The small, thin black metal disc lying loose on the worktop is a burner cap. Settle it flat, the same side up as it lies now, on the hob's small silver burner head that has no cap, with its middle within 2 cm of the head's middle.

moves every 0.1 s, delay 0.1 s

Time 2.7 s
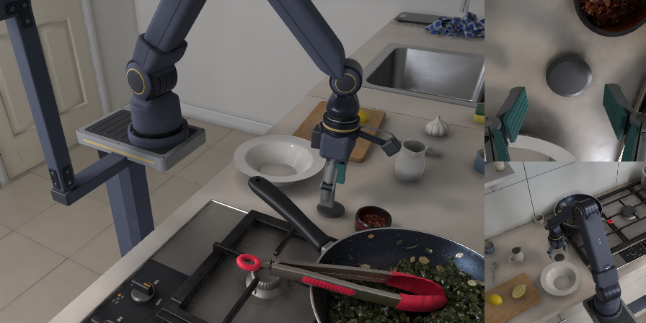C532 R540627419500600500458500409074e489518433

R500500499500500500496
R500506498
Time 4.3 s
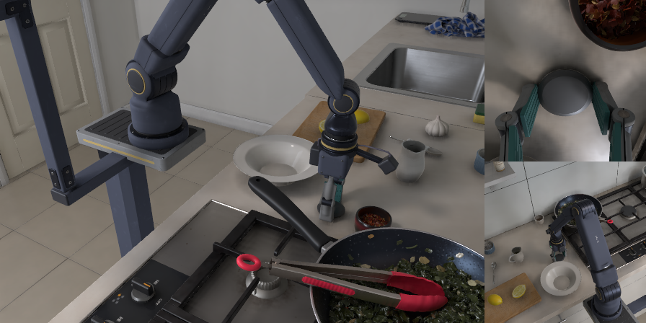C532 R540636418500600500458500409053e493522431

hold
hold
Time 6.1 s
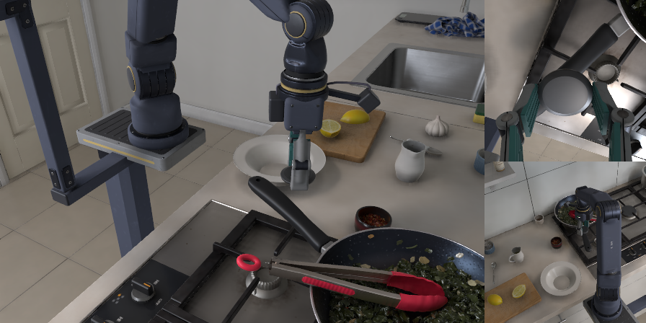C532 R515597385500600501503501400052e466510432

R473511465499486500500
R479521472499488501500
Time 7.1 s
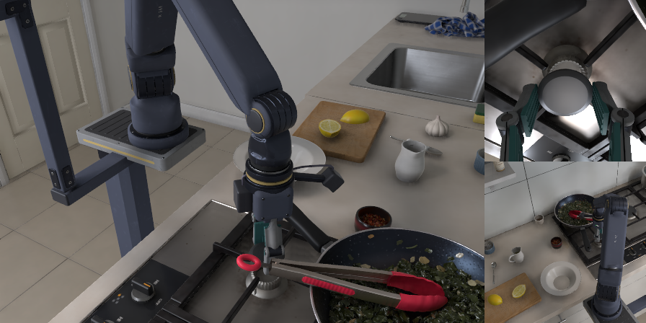C532 R506622370500600501521501402052e467519415

hold
hold
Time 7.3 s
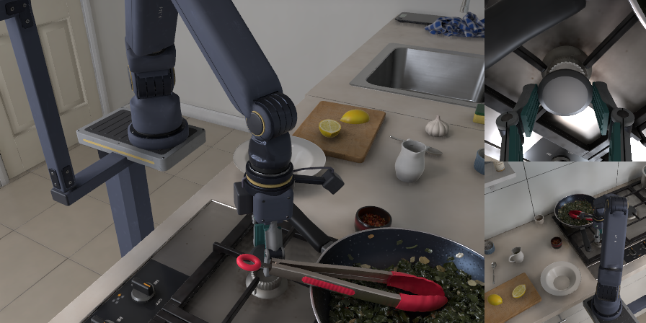C532 R506622370500600500521500402052e467519415

R500501499
R500503499
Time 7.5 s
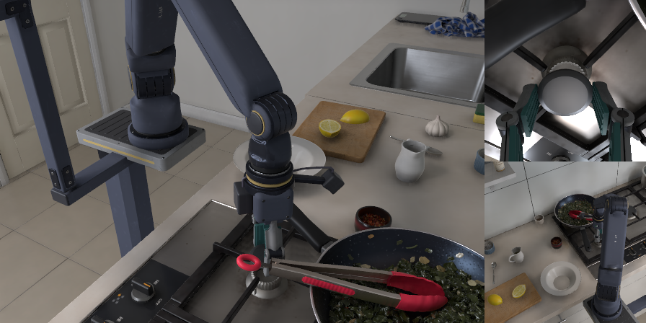C532 R506622370500600500521500402052e467519415

R499505499
R499505499
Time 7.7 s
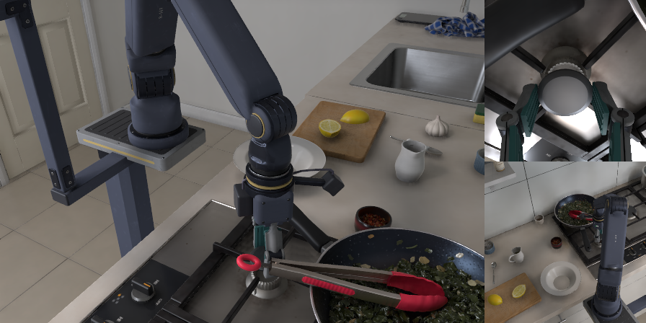C532 R506623370500600500521500402052e468520414

R500505500
R500506500
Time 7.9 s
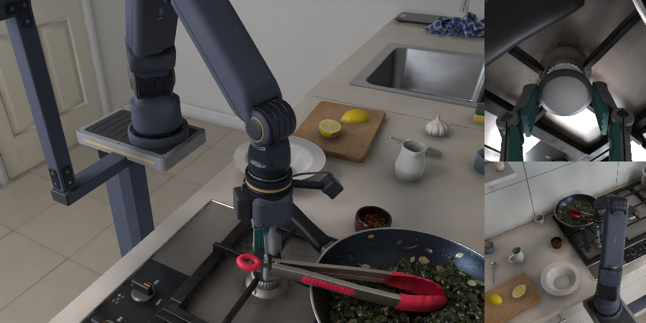C532 R506624370500600500521500402052e468520414

R500506500
R500505500
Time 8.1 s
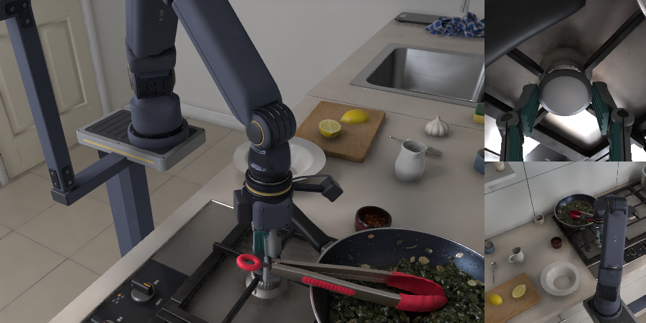C532 R506626370500600500521500402052e468521413

R500505500
R500506500
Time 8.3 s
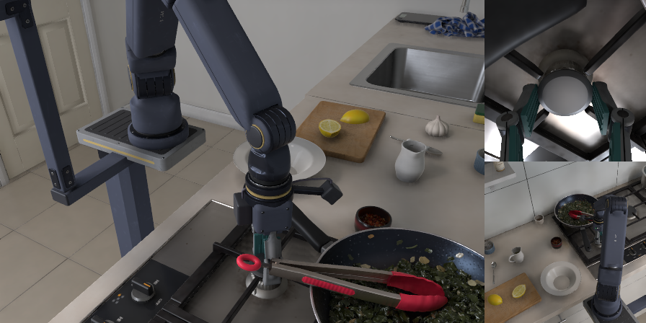C532 R506627370500600500521500402052e469521413

R500506500
R500505500
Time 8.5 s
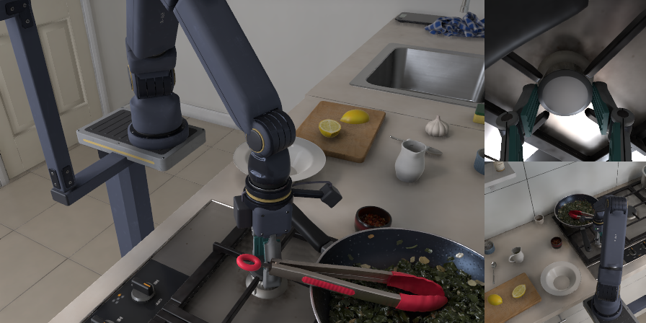C532 R506628370500600500521500402052e469522412

R500505500
R500506500
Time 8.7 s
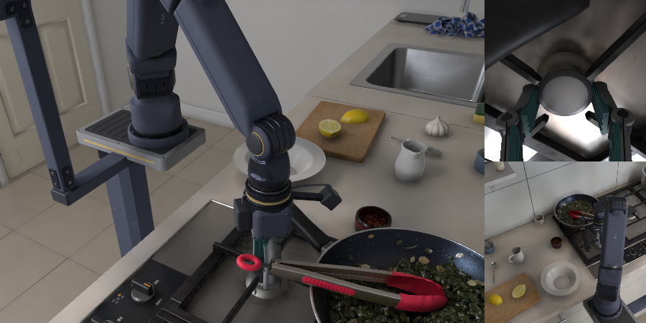C532 R506629370500600500521500402052e469522412

R500504500
R500500500
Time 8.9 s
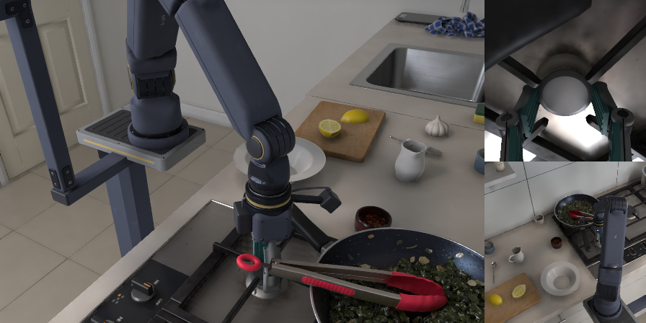C532 R506630370500600500521500402052e469522411

hold
hold
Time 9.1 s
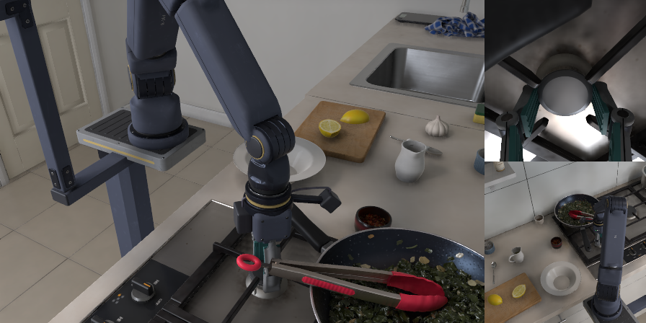C532 R506630370500600500521500402052e469522411

hold
hold
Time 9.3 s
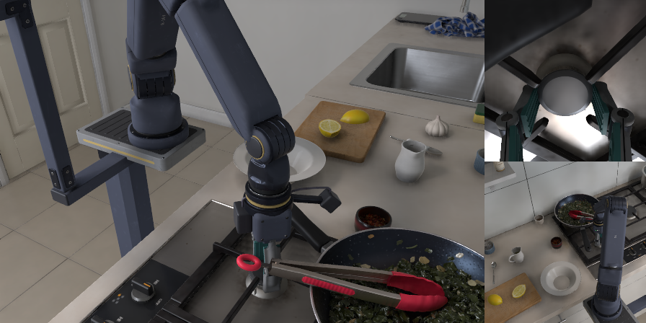C532 R506630370500600500521500402052e469522411

hold
R500500500500500500515
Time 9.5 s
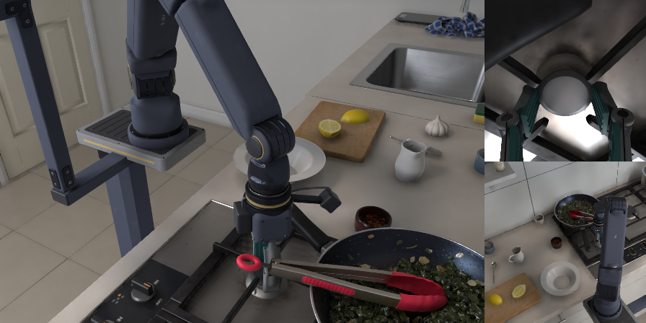C532 R506630370500600500521500402052e469522411

R500500500500500500508
hold
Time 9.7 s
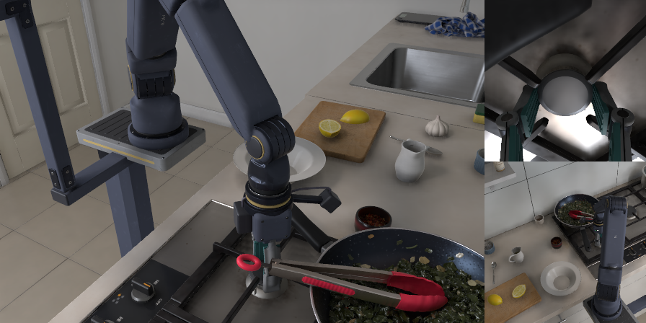C532 R506630370500600500521500402052e469522411

hold
hold
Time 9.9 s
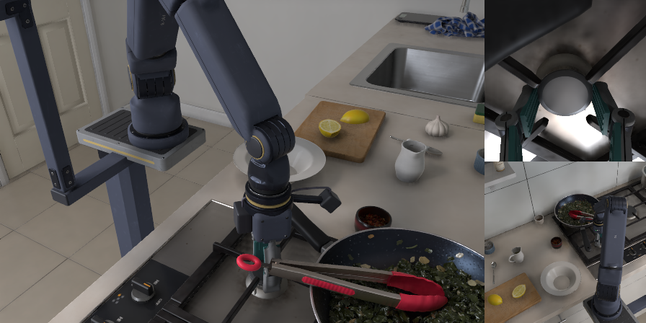C532 R506630370500600500521500402059e469522411

hold
hold
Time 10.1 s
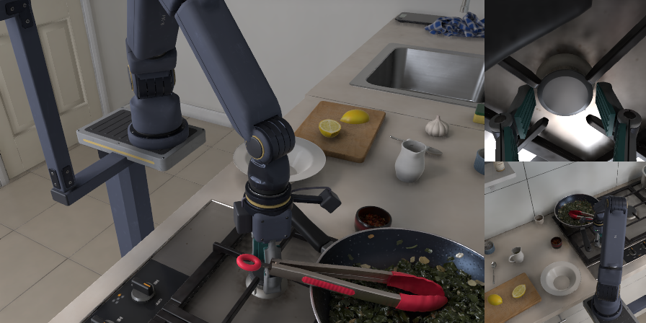C532 R506630370500600500521500402061e469522411

R500495500
R500487500
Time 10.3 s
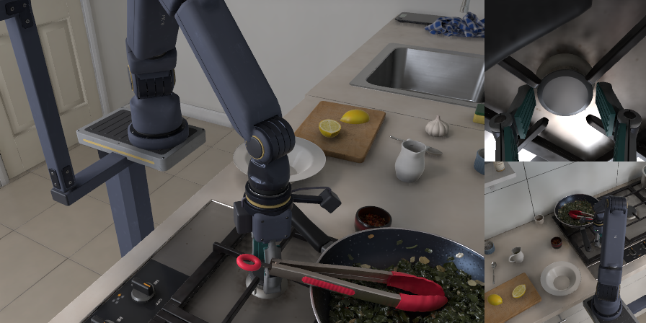C532 R506629370500600500521500402061e469522412

R500479501
R500474503
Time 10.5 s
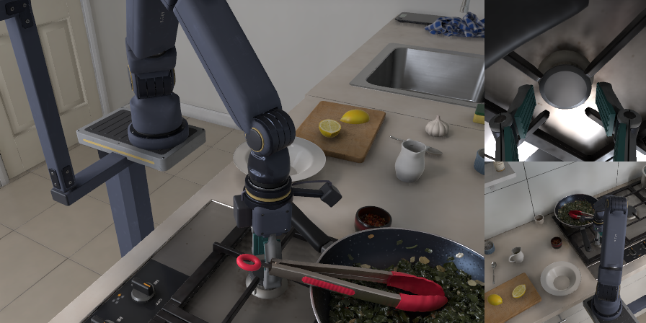C532 R506625370500600500521500402061e468520414

R500469505
R500463505500500500504
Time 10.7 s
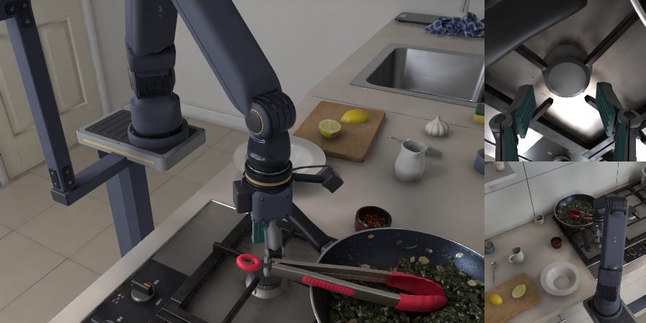C532 R506618371500600500521500402061e466517418

R499458504
R497454503500500500525
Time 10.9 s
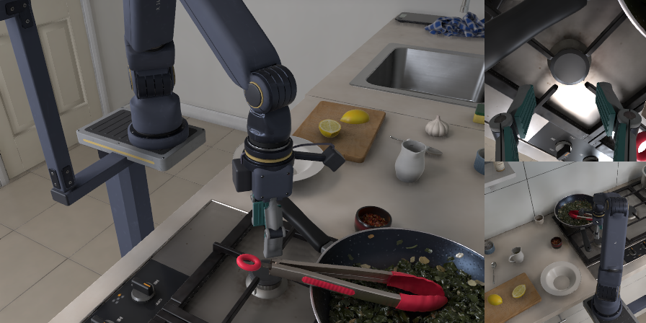C532 R505608372500600500521500402061e464514422

R492457505
R485463509501500500530
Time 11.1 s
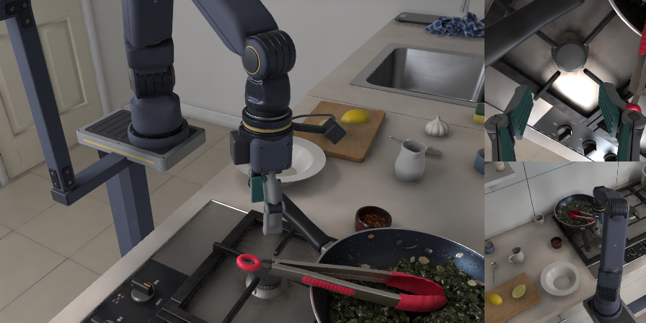C532 R504599373500600499521499402073e462511428

R483471509
R486480507
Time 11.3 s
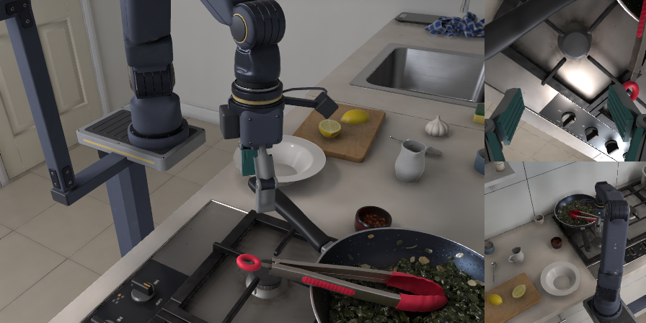C532 R500592375501600500521500402090e459508433

R492489505500500501500
R497496502
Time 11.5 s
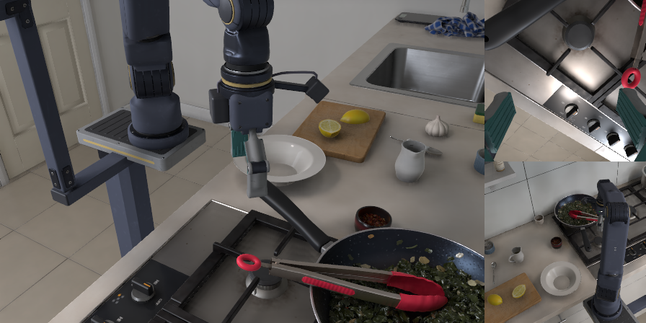C532 R498589376500600500521500402096e459507435

hold
R500500500
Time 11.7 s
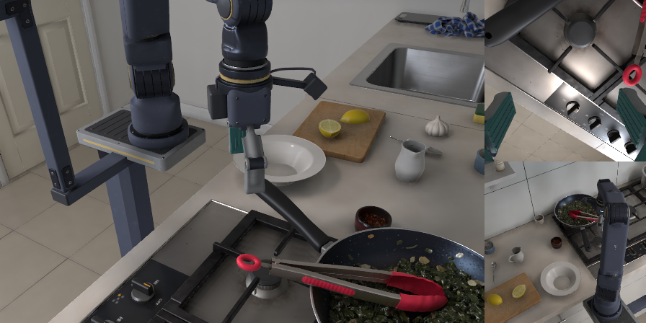C532 R498589376500600500521500402096e459507435

hold
hold
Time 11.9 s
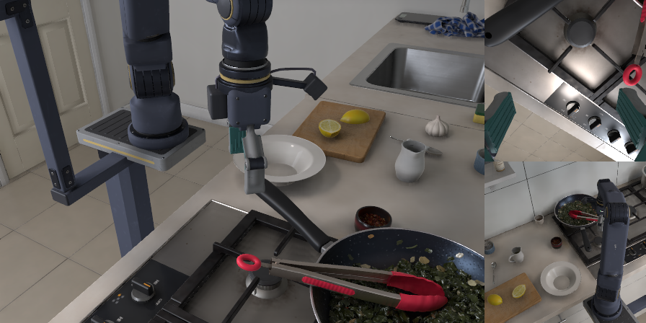C532 R498589376500600500521500402096e459507435

hold
hold
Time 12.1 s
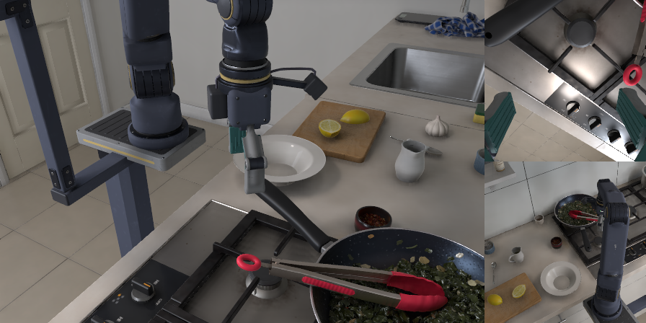C532 R498589376500600500521500402096e459507435

hold
hold
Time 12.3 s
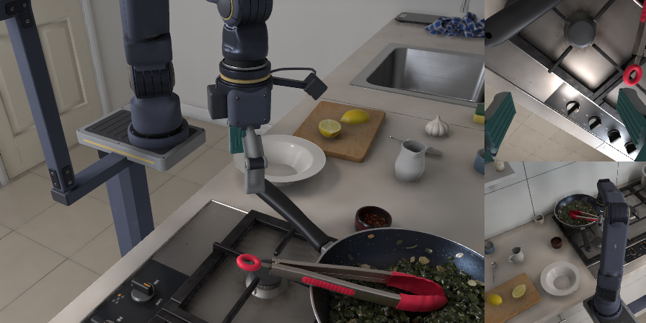C532 R498589376500600500521500402096e459507435

hold
hold
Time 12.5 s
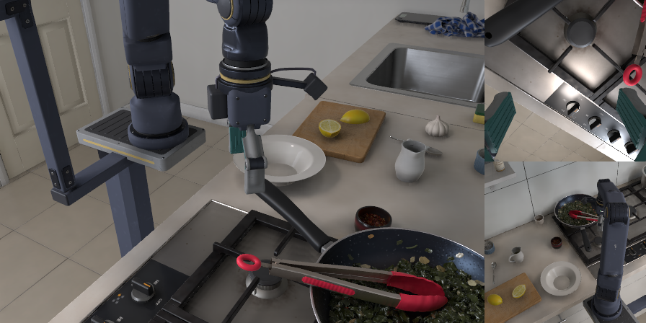C532 R498589376500600500521500402096e459507435

hold
hold
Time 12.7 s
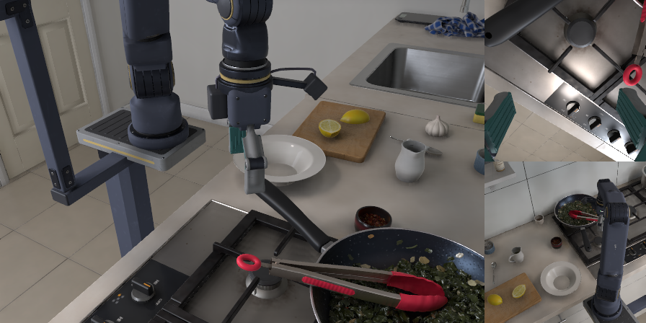C532 R498589376500600500521500402096e459507435

hold
hold
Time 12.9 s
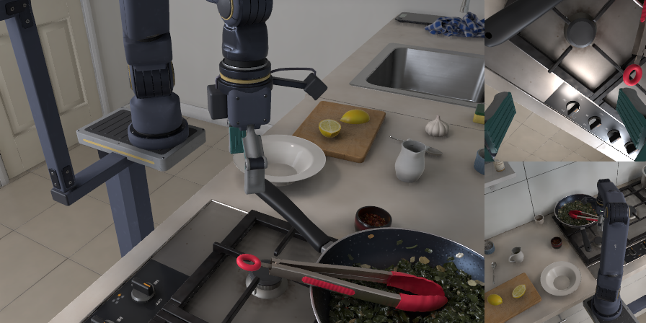C532 R498589376500600500521500402096e459507435

hold
hold
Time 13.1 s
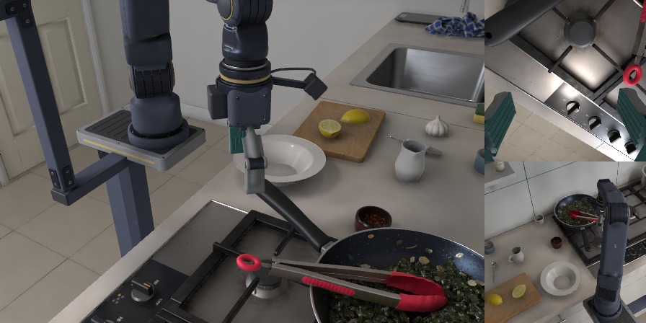C532 R498589376500600500521500402096e459507435

done
